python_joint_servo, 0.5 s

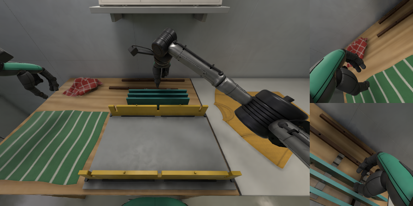R joints 87 16 -60 83 42 -93 53, 629 -12 903, -9 1 -100, 100 0 -9, 23, tips 15 28 124, 23 66 126, 6 66 125, -10 40 66, -22 39 59. L joints 76 94 -50 115 84 -66 23, 501 405 951, 0 -1 -100, -100 1 0, 30, tips 15 -24 125, 24 -69 125, 6 -69 126, -10 -40 66, -21 -39 59. Torso joints 158. Base. Head 0 31. Camera 193 0 1199, 70 0 -71, 0 -100 0
right.servo_j([1.513, 0.280, -1.050, 1.449, 0.739, -1.623, 0.927])
right.gripper.move(0.023)
right.move_thumb(0.015, 0.028, 0.124)
right.move_index(0.023, 0.066, 0.126)
right.move_middle(0.006, 0.066, 0.125)
right.move_ring(-0.010, 0.040, 0.066)
right.move_little(-0.022, 0.039, 0.059)
left.servo_j([1.330, 1.647, -0.870, 2.003, 1.463, -1.155, 0.399])
left.gripper.move(0.030)
left.move_thumb(0.015, -0.024, 0.125)
left.move_index(0.024, -0.069, 0.125)
left.move_middle(0.006, -0.069, 0.126)
left.move_ring(-0.010, -0.040, 0.066)
left.move_little(-0.021, -0.039, 0.059)
torso.move(0.158)
base.move(0.000, 0.000, 0.000)
head.move(0.001, 0.549)

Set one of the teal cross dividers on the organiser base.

right.servo_j([1.488, 0.283, -1.060, 1.445, 0.721, -1.595, 0.930])
right.gripper.move(0.021)
right.move_thumb(0.015, 0.029, 0.124)
right.move_index(0.023, 0.065, 0.126)
right.move_little(-0.021, 0.040, 0.059)
left.servo_j([1.330, 1.645, -0.870, 2.002, 1.458, -1.158, 0.402])
head.move(0.000, 0.547)
